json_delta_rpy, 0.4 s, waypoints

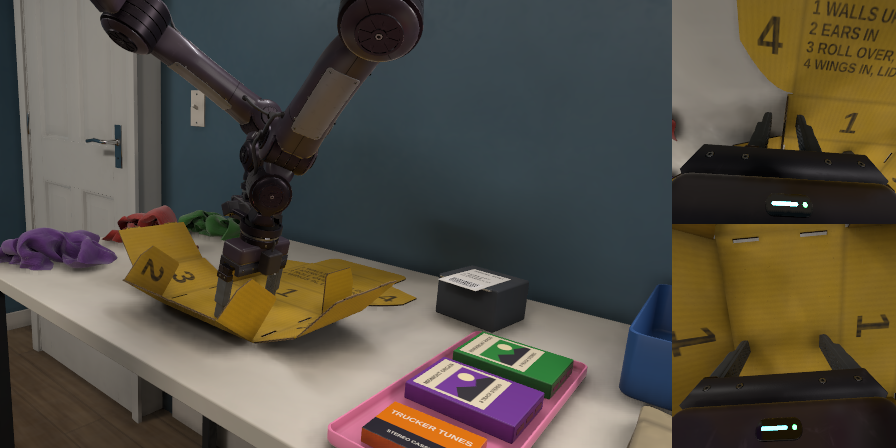R 378 64 16, 0 21 -98, 100 1 0, 100. L 523 209 48, -7 0 -100, 0 -100 0, 34. Base. Camera -201 -568 330, 78 60 -19, 62 -78 6

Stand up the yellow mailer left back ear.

{"right": {"position": {"x": -0.2, "y": -3.5, "z": -9.6}, "rotation": {"roll": -0.4, "pitch": -0.2, "yaw": -0.4}}, "left": {"position": {"x": 3.1, "y": 2.5, "z": -2.0}, "rotation": {"roll": 0.1, "pitch": -0.3, "yaw": 0.1}, "grip": 0.26}, "base": {"forward": -0.1, "left": -0.3, "turn_left": 0.0}}
